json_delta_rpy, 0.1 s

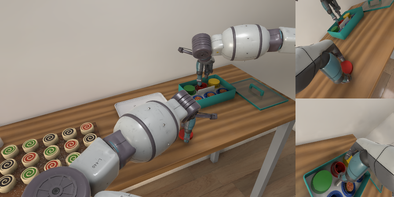R 859 -167 86, 0 0 -100, 44 -90 0, 37, tips 21 19 153, 21 98 155, 9 55 93. L 637 97 20, 0 -1 -100, -82 58 0, 36, tips 22 -19 154, 21 -95 155, 9 -54 91. Camera 103 528 676, 73 -36 -58, -47 -88 -5

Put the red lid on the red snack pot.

{"right": {"position": {"x": -8.1, "y": -12.2, "z": 9.7}, "rotation": {"roll": 0.0, "pitch": 0.0, "yaw": -1.0}}, "left": {"position": {"x": 0.0, "y": -0.1, "z": 0.0}, "grip": 0.28}}
